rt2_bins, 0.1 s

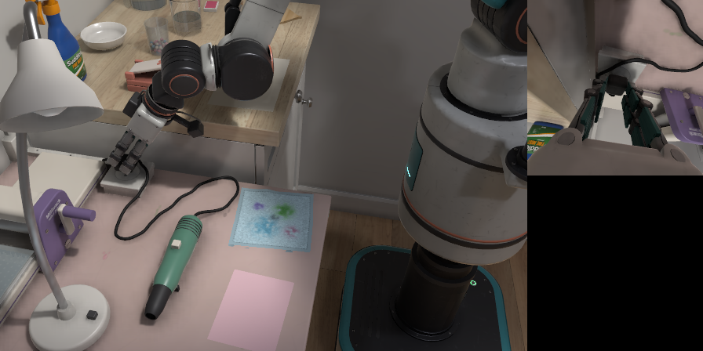R 707 205 81, 56 -1 -83, 1 100 0, 35. Camera 278 893 724, 16 -72 -68, -98 -22 0

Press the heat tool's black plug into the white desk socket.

0 128 128 126 128 128 128 255
